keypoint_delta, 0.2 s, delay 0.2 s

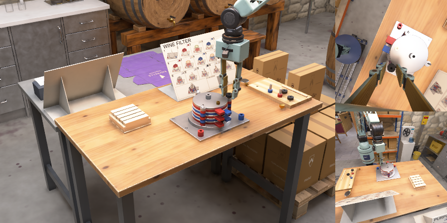R 259 770 1563, 0 100 0, -79 0 62, 39. Camera 899, -1 48 88, 100 2 0

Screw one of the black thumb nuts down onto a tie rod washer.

R500500500513500536488500465
